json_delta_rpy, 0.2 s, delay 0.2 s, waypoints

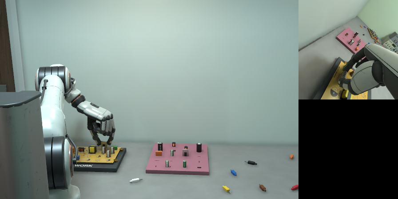R 780 66 67, -6 -7 -100, 7 -100 7, 6, tips 32 47 177, 30 91 179, 8 57 91, -14 53 83, -30 54 77. Base. Camera -658 -344 593, 96 14 -23, 13 -99 -3

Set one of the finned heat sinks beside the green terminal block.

{"arm": {"position": {"x": 0.0, "y": 0.7, "z": -3.8}, "rotation": {"roll": 0.0, "pitch": 0.0, "yaw": 0.1}, "grip": 0.00, "thumb": {"thumb_x": 0.3, "thumb_y": 3.4, "thumb_z": -0.9}, "index": {"index_x": 0.2, "index_y": -2.5, "index_z": -0.8}, "middle": {"middle_x": 0.0, "middle_y": 0.1, "middle_z": 0.0}, "ring": {"ring_x": -0.7, "ring_y": -0.8, "ring_z": 1.1}, "little": {"little_x": 1.0, "little_y": -0.3, "little_z": 0.3}}, "base": {"forward": 0.1, "left": 0.0, "turn_left": 0.0}}
